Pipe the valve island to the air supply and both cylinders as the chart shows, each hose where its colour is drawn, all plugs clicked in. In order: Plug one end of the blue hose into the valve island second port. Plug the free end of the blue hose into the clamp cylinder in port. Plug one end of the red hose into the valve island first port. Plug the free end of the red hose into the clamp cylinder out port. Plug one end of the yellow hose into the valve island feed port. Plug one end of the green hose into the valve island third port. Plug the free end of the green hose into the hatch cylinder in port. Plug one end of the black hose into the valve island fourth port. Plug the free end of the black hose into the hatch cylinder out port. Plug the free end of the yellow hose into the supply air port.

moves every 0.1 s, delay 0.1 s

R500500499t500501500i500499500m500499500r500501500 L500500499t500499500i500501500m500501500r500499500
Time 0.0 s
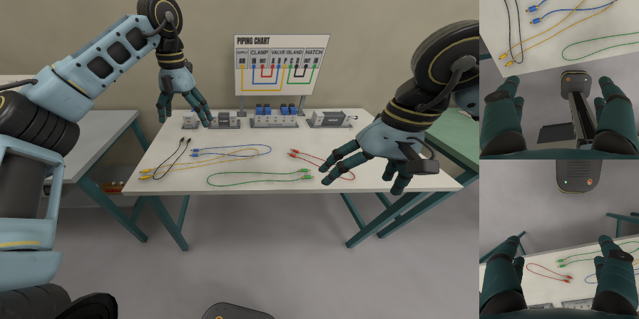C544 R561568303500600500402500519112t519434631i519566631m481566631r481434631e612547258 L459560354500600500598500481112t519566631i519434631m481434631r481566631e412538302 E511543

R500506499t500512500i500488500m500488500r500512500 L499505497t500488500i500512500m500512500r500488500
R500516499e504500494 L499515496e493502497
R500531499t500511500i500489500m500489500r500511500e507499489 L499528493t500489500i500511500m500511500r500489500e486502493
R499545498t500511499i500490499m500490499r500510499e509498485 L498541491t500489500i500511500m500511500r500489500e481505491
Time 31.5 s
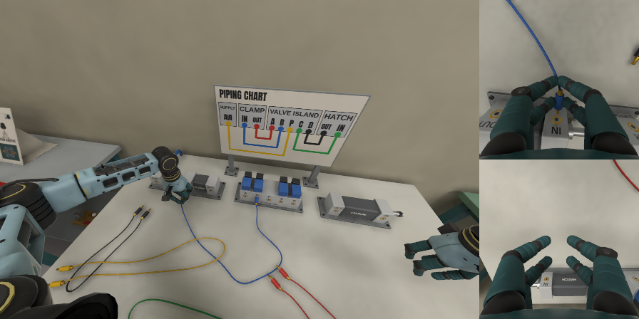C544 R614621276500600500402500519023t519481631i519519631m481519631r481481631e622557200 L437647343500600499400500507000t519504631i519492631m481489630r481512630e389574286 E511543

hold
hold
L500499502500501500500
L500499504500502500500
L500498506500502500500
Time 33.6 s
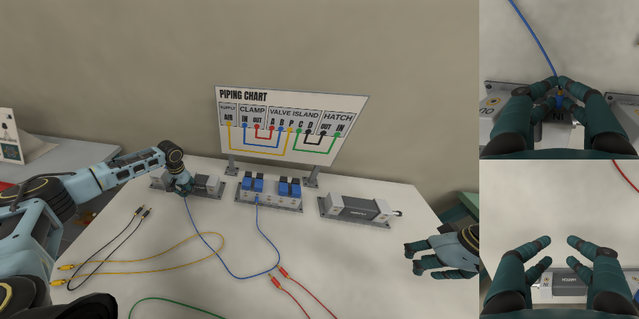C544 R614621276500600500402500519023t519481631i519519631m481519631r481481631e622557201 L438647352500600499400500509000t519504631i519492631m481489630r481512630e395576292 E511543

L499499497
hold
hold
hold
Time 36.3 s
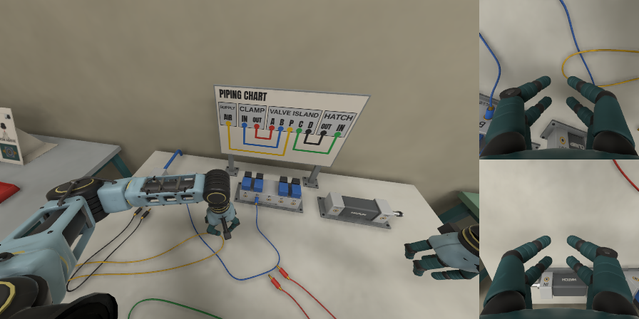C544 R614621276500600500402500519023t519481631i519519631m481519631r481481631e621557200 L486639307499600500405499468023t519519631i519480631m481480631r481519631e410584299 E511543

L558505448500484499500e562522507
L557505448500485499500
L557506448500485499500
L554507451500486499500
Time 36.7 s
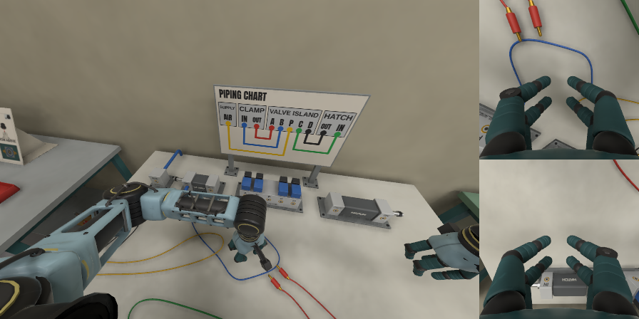C544 R614621276500600500402500519023t519481631i519519631m481519631r481481631e621557200 L506641289499600500413499451023t519519631i519480631m481480631r481519631e431592301 E511543

L550509455500486499500
L540511463500489499500
L530511471500491499500
L518508482
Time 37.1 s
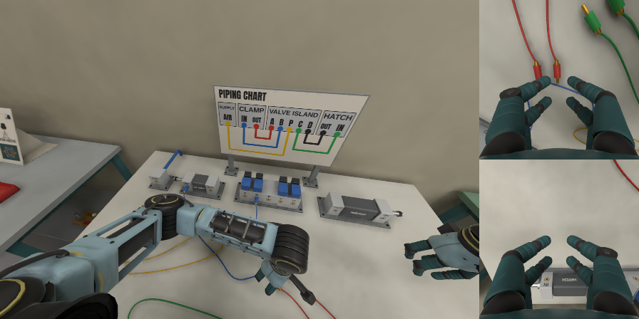C544 R613621276500600500402500519023t519481631i519519631m481519631r481481631e621557200 L523644274499600500422499437023t519519631i519480631m481480631r481519631e451598297 E511543

L509505491500497499500
hold
hold
L499500499
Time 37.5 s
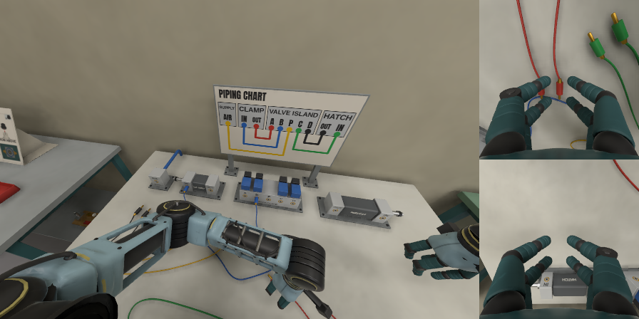C544 R613621276500600500402500519023t519481631i519519631m481519631r481481631e621557200 L528646270499600500425499433023t519519631i519480631m481480631r481519631e457600294 E511543

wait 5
L498499500
hold
hold
hold
L499505499500497500500
L499511500500494500500
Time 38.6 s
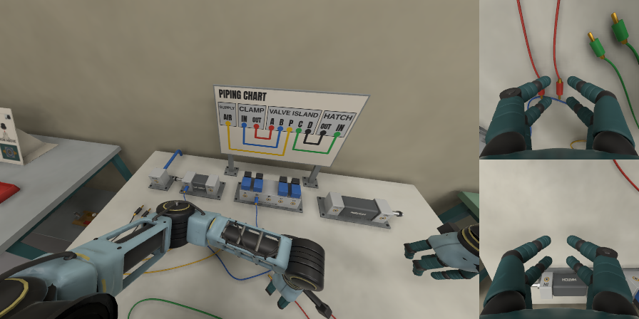C544 R613621276500600500402500519023t519481631i519519631m481519631r481481631e621557200 L528646270500600500425500433023t519519631i519480631m481480631r481519631e456600294 E511543

L499518500500489500500
L499523501500487499500
L499522500500490499500
L498519500
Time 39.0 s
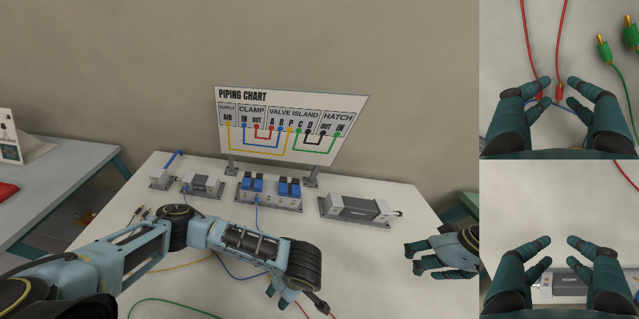C544 R613621276500600500402500519023t519481631i519519631m481519631r481481631e621557200 L528651270499600500433499426023t519519631i519480631m481480631r481519631e456602292 E511543

L499512500
hold
L499502499
hold
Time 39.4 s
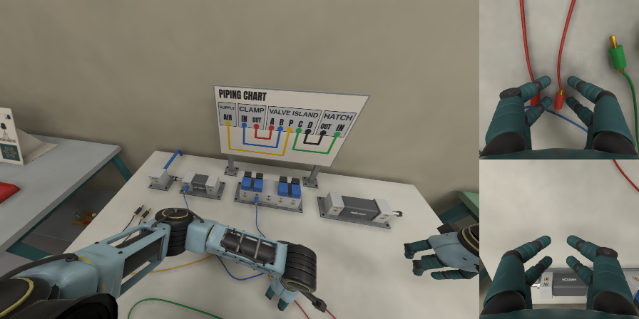C544 R613621276500600500402500519023t519481631i519519631m481519631r481481631e621557200 L528656270500600500436500423023t519519631i519480631m481481631r481519631e455604291 E511543

hold
Lt500495500i500505500m500505500r500495500
hold
hold
Lt500495500i500505500m500505500r500495500
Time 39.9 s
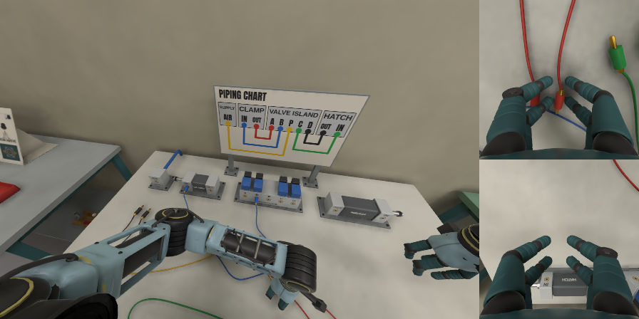C544 R613621276500600500402500519023t519481631i519519631m481519631r481481631e621557200 L528656270500600500436500423015t519515631i519484631m481484631r481516631e455604291 E511543

Li500505500m500505500r500495500
Lt500495500m500505500r500495500
Lt500495500i500505500m500499500r500501500
Lt500495500i500505500m500499499
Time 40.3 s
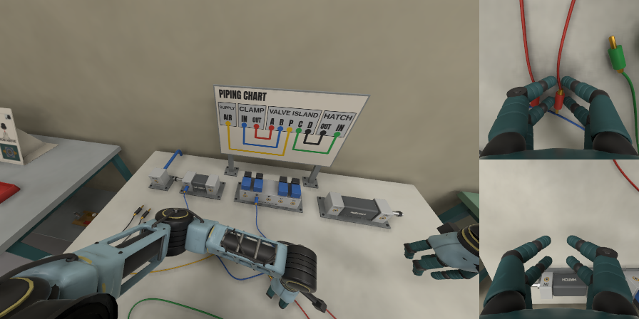C544 R613621276500600500402500519023t519481631i519519631m481519631r481481631e621557200 L528656270500600500436500423005t519510631i519489631m481486632r481514632e455604291 E511543

Lt500495500i500505500r500501499
Lt500495500i500505500
Lt500494500i500506500
Lt500494499
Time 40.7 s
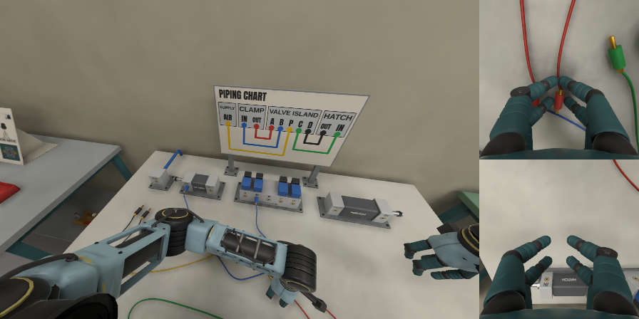C544 R613621276500600500402500519023t519481631i519519631m481519631r481481631e621557200 L529656270500600500436500423000t518507632i519491632m481485631r481515631e455604291 E511543

Lt500494499i500508499m500499500
Lt500487494i500518491m500514495r500486495
Lt500478487i500531480m500528486r500472486
Lt500470479i500541467m500537475r500463475
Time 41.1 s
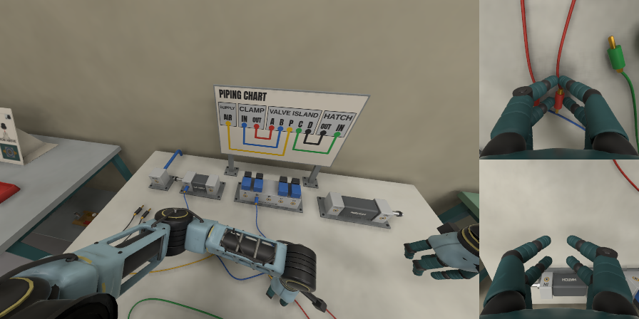C544 R613621276500600500402500519023t519481631i519519631m481519631r481481631e621557200 L529656270501600500436500423000t518505633i519492633m481487630r481512630e455604291 E511543

L498496499t500471480i500540468m500535476r500465476
L498485499500501501500
L496472504500506500500i500540469m500534477
L491461512500513500500e496481517
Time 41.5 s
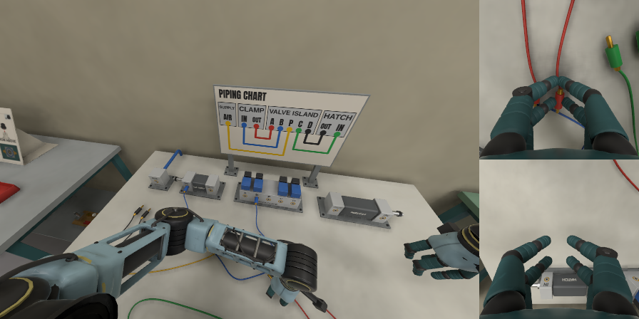C544 R613621276500600500402500519023t519481631i519519631m481519631r481481631e621557200 L528653270500600500436500423000t518504632i519493632m481489629r481511630e455604291 E511543

L482464526500520500500
L474476540500525500500
L468489551500528501500
L465497556500529501500
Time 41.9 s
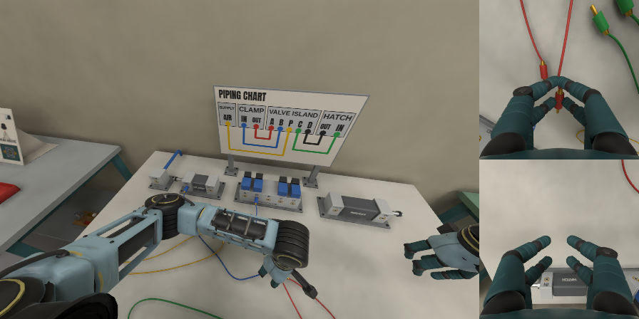C544 R613621276500600500402500519023t519481631i519519631m481519631r481481631e621557200 L522643280500600500420500441000t518503631i519494632m481489630r481511630e450597298 E511543

L464501557500529501500
L464502558500529500500
L465503558500529500500
L465503559501528500500
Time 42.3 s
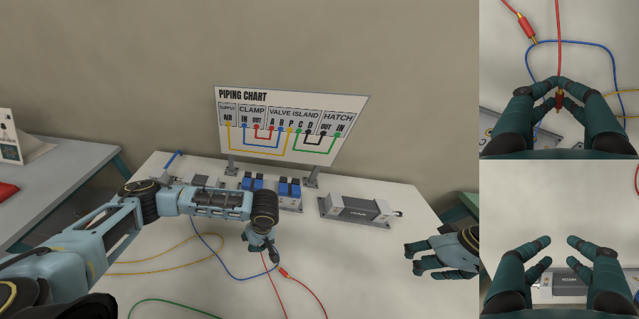C544 R613621276500600500402500519023t519481631i519519631m481519631r481481631e621557200 L511644300500600499404500471000t518503631i519494632m481489630r481511630e436591303 E511543

L469504559501527500500
L475505559501523500500
L484505553501517500500
L493505544501510500500
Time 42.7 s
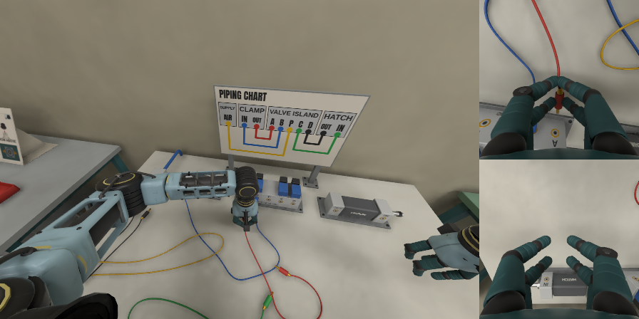C544 R614621276500600500402500519023t519481631i519519631m481519631r481481631e621557200 L501645320500600499400500501000t518503631i519494632m481489629r481511630e427585304 E511543

L500504530
L502503517
L501502508
hold
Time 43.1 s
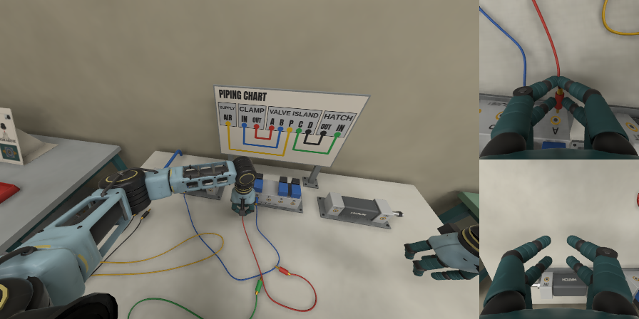C544 R613621276500600500402500519023t519481631i519519631m481519631r481481631e621557200 L501647330500600499400500507000t518503631i519494632m481489629r481511630e428584305 E511543

hold
hold
L500499502500501500500
L501498505499502500500
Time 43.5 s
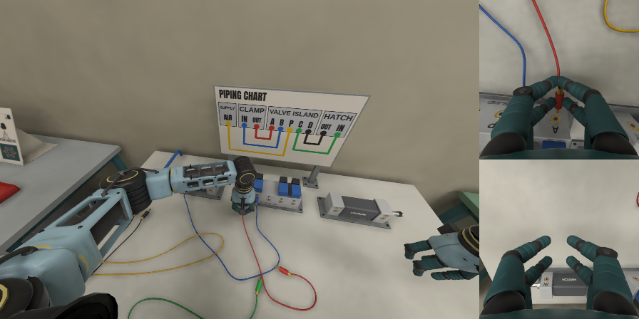C544 R613621276500600500402500519023t519481631i519519631m481519631r481481631e621557200 L501647331500600500400500507000t518503631i519494632m481489629r481511630e429584305 E511543

L501498508499502500500
L501499509499502500500
L500499507
L500499505
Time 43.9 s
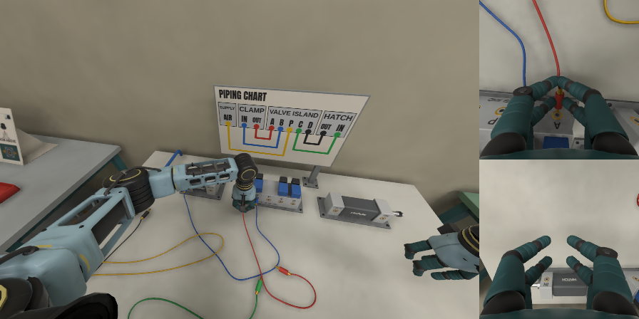C544 R613621276500600500402500519023t519481631i519519631m481519631r481481631e621557200 L501647334500600499400500510000t518503631i519494632m481489629r481511630e431583306 E511543

L500499504
L500499505
L500499506
L500499507
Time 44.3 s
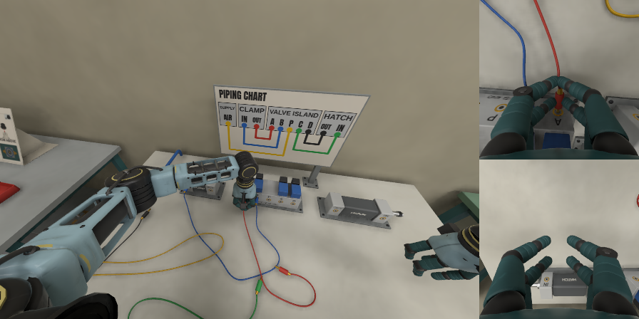C544 R613621276500600500402500519023t519481631i519519631m481519631r481481631e621557200 L502647336500600498401500510000t518503631i519494632m481489629r481511630e432583306 E511543

L501500508
L501500510
L501500511
L501499512
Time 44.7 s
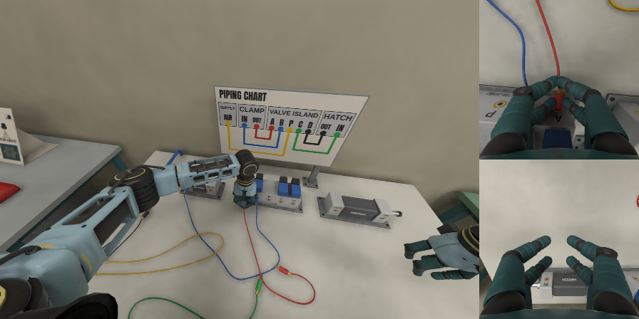C544 R614621276500600500402500519023t519481631i519519631m481519631r481481631e621557201 L502647338500600498401500510000t518503631i519494632m481489629r481512630e434583307 E511543

hold
hold
L499500503
L499500500
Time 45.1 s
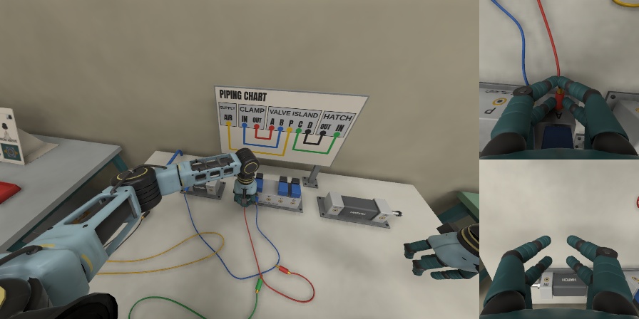C544 R614621276500600500402500519023t519481631i519519631m481519631r481481631e622557201 L503647340499600498401500510000t518503631i519494632m481489629r481512630e435583308 E511543

L499500499
L499500498
L499499498
Le500496502
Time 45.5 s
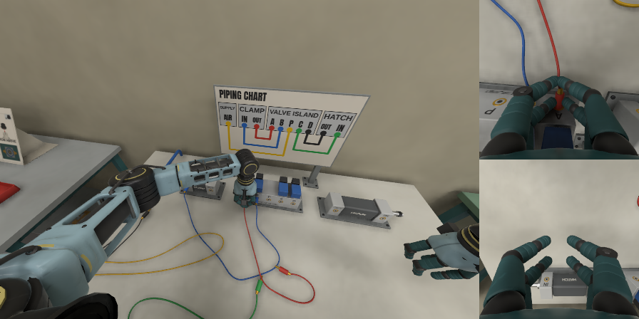C544 R614621276500600500402500519023t519481631i519519631m481519631r481481631e622557200 L503647339500600499401500510000t518503631i519494632m481489629r481512630e434583307 E511543

hold
hold
hold
hold
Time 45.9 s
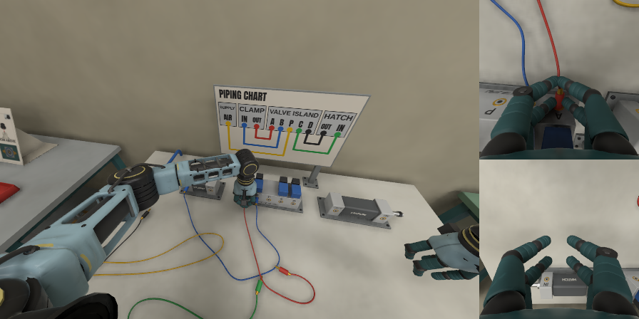C544 R614621275500600500402500519023t519481631i519519631m481519631r481481631e621557200 L502647338500600499401500510000t518503631i519494632m481489629r481512630e434582307 E511543

L499500499500500500500t500477484i500535473m500531480r500468479
Lt500492493i500518488m500517492r500482491
Lt500510499i500496498m500499500r500501500
Lt500515500i500487499m500492501r500508501
L499500500t500516501i500485500m500491501r500508501
L499498499t500509501i500488501m500491501r500507501
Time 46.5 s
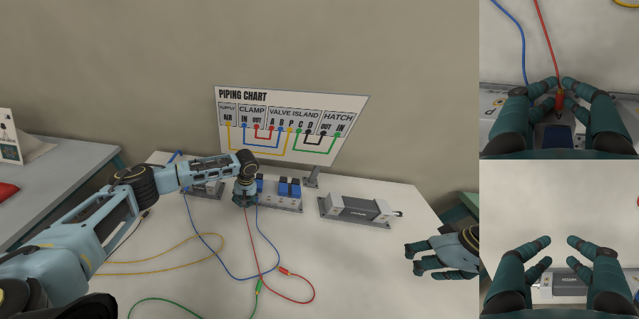C544 R613621276500600500402500519023t519481631i519519631m481519631r481481631e621557200 L502647338500600499401500510011t518514630i519488630m481485630r481516630e434582307 E511543

L499488498i500495501m500496501r500503501
L500478494500499500500t500499500m500499500
L506472481500493500500m500501500r500499500
L515474466500485500500i500501500
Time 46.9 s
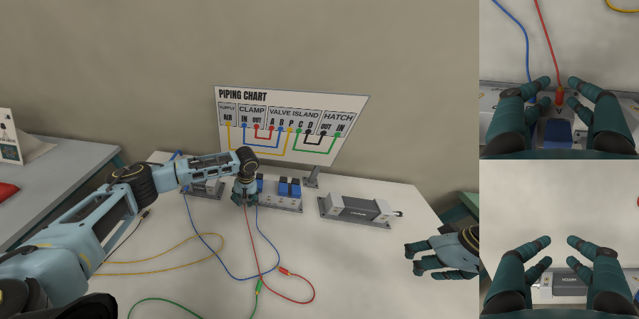C544 R613621276500600500402500519023t519481631i519519631m481519631r481481631e621557200 L503642337500600499400500509024t518520631i519480631m481479631r481521632e433581307 E511543

L524484453500477500500
L530495445500471500500
L533503442500468500500
L533506442500466500500
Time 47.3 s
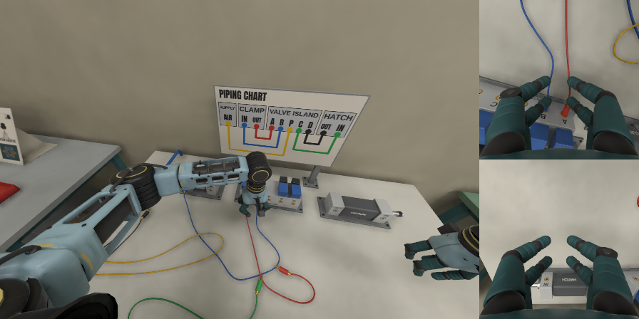C544 R614621276500600500402500519023t519481631i519519631m481519631r481481631e621557200 L511637322500600499402500482023t518519631i519480631m481480631r481520631e435581307 E511543

L533507443500466500500
L533507443500466500500e533516490
L533508444500466500500
L532509445500467499500
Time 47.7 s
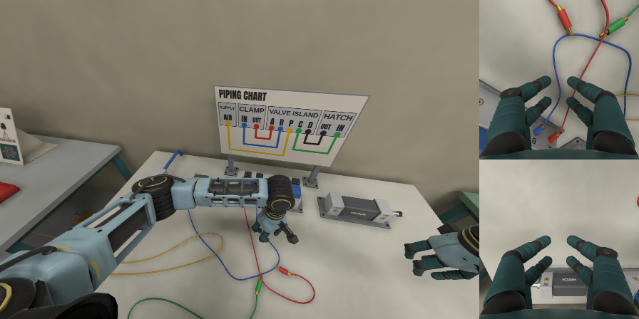C544 R613621276500600500402500519023t519481631i519519631m481519631r481481631e621557200 L523640303499600500417499445023t518519631i519480631m481480631r481520631e445588304 E511543

L530511447500468499500
L527511452500470499500
L522511461500475499500
L517510470500481499500
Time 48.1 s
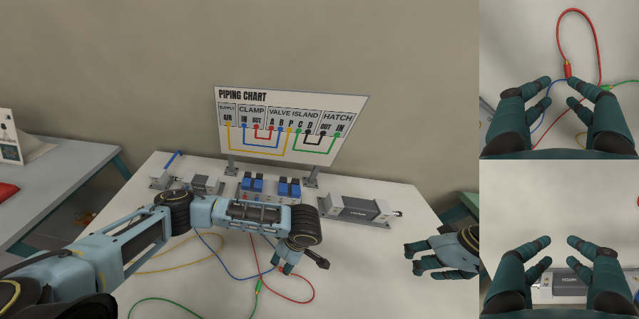C544 R613621276500600500402500519023t519481631i519519631m481519631r481481631e621557200 L533644285499600500443499418023t518519631i519480631m481480631r481520631e457594298 E511543

L510507481500488499500
L504504490500493500500
L501501495
hold
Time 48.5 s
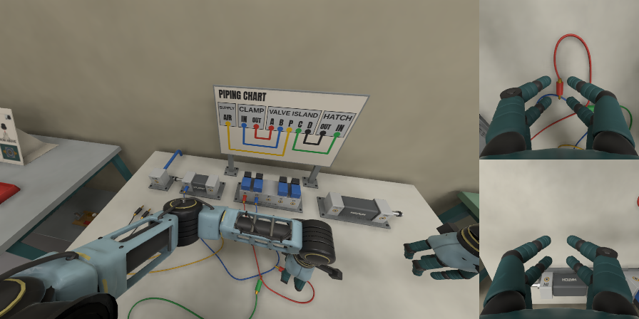C544 R613621276500600500402500519023t519481631i519519631m481519631r481481631e621557200 L537646279500600500455499411023t518519631i519480631m481480631r481520631e462597294 E511543

hold
hold
L499505499500497500500
L499511499500493500500
L499518500500489500500
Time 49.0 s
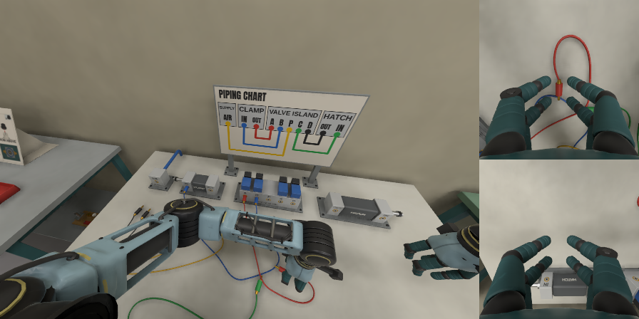C544 R613621276500600500402500519023t519481631i519519631m481519631r481481631e621557200 L537647279499600500457499410023t518519631i519480631m481480631r481520631e462598294 E511543

L500522500500487499500
L500522500501490499500
L499519500
L499512500
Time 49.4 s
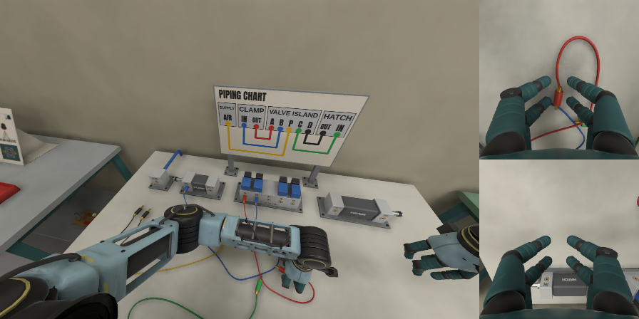C544 R613621276500600500402500519023t519481631i519519631m481519631r481481631e621557200 L538655279500600500469500405023t518519631i519480631m481480631r481520631e462601291 E511543

L498506499500499500500
L499502499
hold
hold
hold
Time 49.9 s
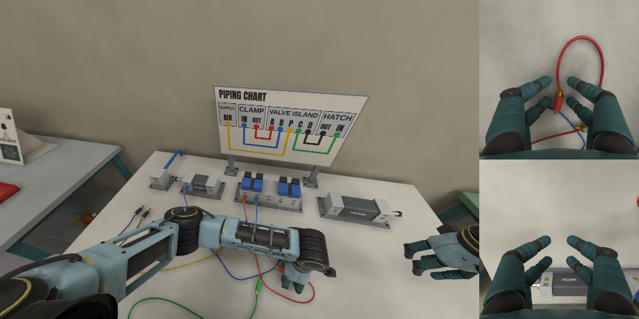C544 R613621276500600500402500519023t519481631i519519631m481519631r481481631e621557200 L538657279500600500471500404023t518519631i519481631m481480631r481519631e462602291 E511543

Lt500496500i500505500m500504500r500495500
hold
Lt500496500m500504500
Lt500496500i500505500m500504500r500495500
Lt500496500m500504500r500495500
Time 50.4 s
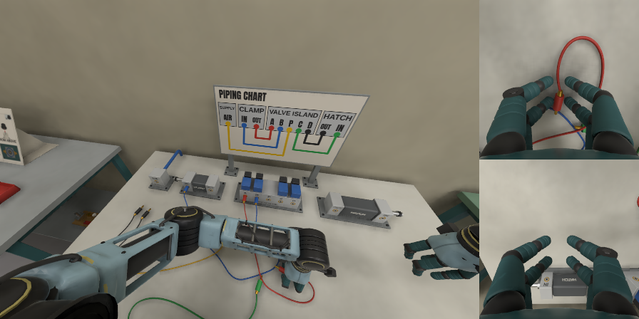C544 R613621276500600500402500519023t519481631i519519631m481519631r481481631e621557200 L538657279500600500471500404015t518515631i519484631m481484631r481516631e462602291 E511543

Lt500496500i500504500m500504500r500495500
Lt500496500i500505500m500499500r500501500
Lt500496500r500501500
Lt500496500i500505500
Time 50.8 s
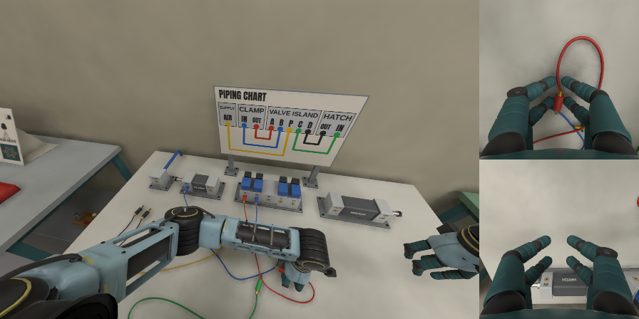C544 R613621276500600500402500519023t519481631i519519631m481519631r481481631e621557201 L538657279500600500471500404005t518510631i519489631m481485631r481514631e462601291 E511543

Lt500496500i500504500
Lt500495500i500505500
Lt500495500i500505500
Lt500494500i500506500
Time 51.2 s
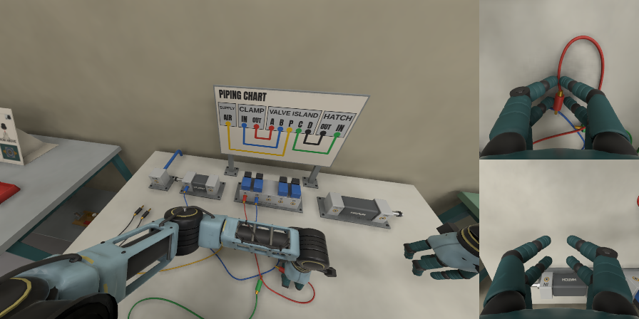C544 R613621276500600500402500519023t519481631i519519631m481519631r481481631e621557200 L538656279500600500471500404001t518507632i519491632m481484631r481515631e462602291 E511543

Lt500494497i500509496m500507498r500492497
Lt500483491i500525486m500523490r500476489
Lt500474483i500537473m500535479r500465478
L498496499t501471481i500540470m500537475r500463475
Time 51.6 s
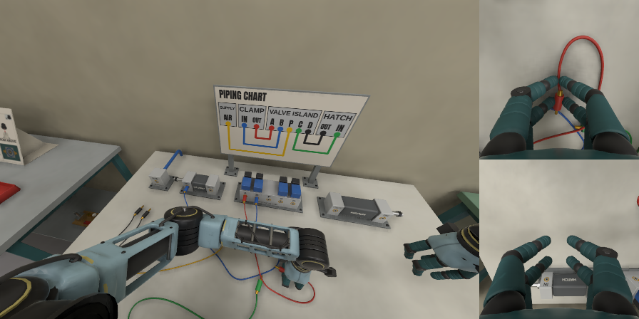C544 R613621276500600500402500519023t519481631i519519631m481519631r481481631e621557201 L538656279500600500471500404000t518507632i519491632m481487630r481511630e462602291 E511543

L498484499500501500500e502493506
L493470502500506500500
L483460508500514500500
L468464517500521500500
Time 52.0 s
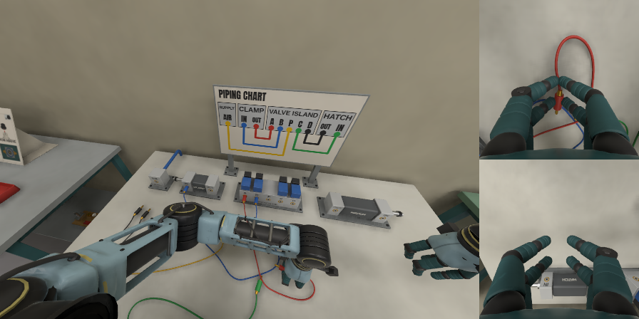C544 R613621276500600500402500519023t519481631i519519631m481519631r481481631e621557200 L536650279500600500467500406000t518506631i519493631m481488630r481511630e461600292 E511543

L454476526500526501500
L443489533500529501500
L438497537500530501500t500473482
L436500538500530501500
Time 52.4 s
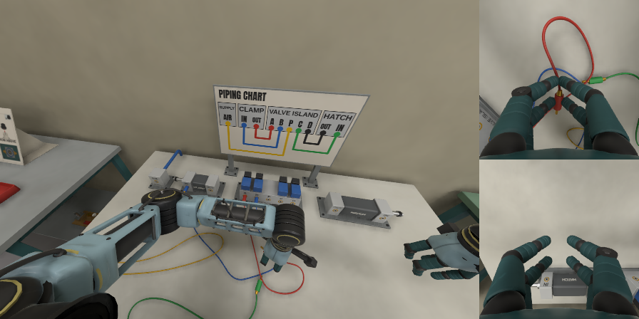C544 R613621276500600500402500519023t519481631i519519631m481519631r481481631e621557200 L522643289500600500440500420000t518506631i519493631m481488630r481511630e448595300 E511543

L436501538500530501500
L436501539500530501500e437477502
L436502539500530501500
L436502539500529501500
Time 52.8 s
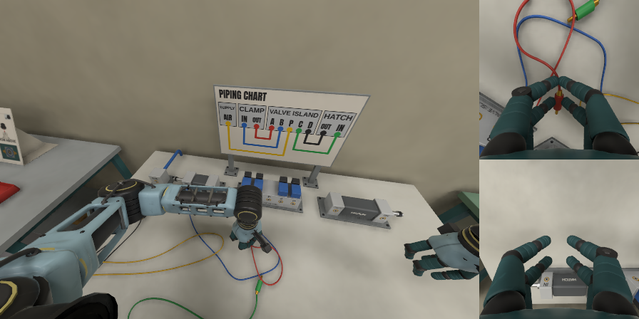C544 R613621276500600500402500519023t519481631i519519631m481519631r481481631e621557200 L500643302500600500416500446000t518506631i519493631m481488630r481511630e426589302 E511543

L435502539500529501500
L435502540500529501500
L436502541500530500500
L441503543500528500500
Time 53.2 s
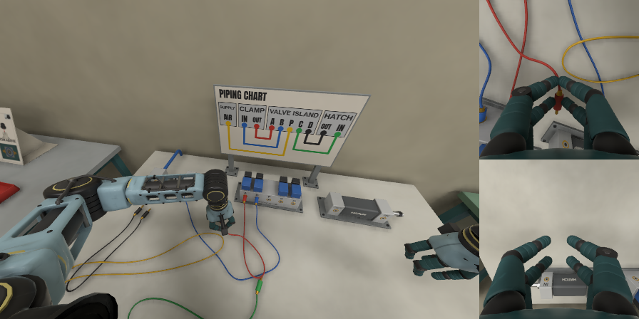C544 R614621276500600500402500519023t519481631i519519631m481519631r481481631e621557200 L479644316500600500403500477000t518506631i519493631m481488630r481511630e407581298 E511543

L450504547500525500500
L465505546500518501500
L483506541501511501500
L496505531
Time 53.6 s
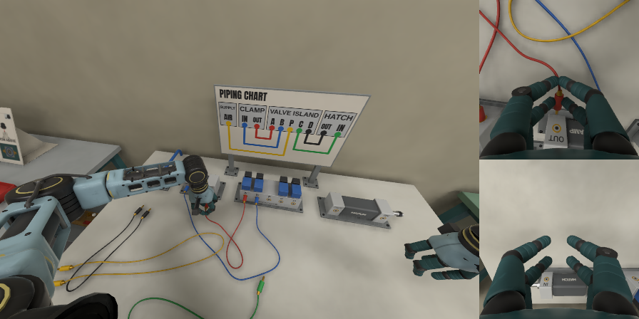C544 R614621276500600500402500519023t519481631i519519631m481519631r481481631e622557200 L463646332500600499400500504000t518506631i519493631m481488630r481511630e398577294 E511543

L501503518
L502501508
hold
hold
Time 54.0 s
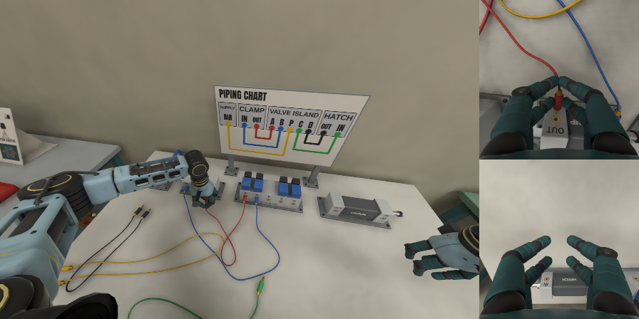C544 R614621276500600500402500519023t519481631i519519631m481519631r481481631e621557200 L463647338500600500400500507000t518505631i519493631m481488630r481511630e401577296 E511543

hold
hold
hold
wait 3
L500499501499500500500
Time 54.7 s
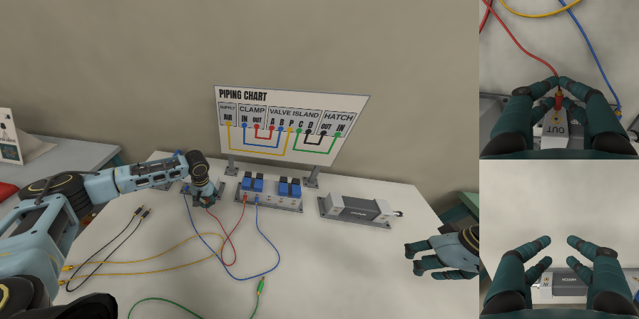C544 R614621276500600500402500519023t519481631i519519631m481519631r481481631e621557200 L463647338500600500400500507000t518505631i519493631m481488630r481511630e401577296 E511543

L500499504
L501498506
L500498506
L500499505e505496505
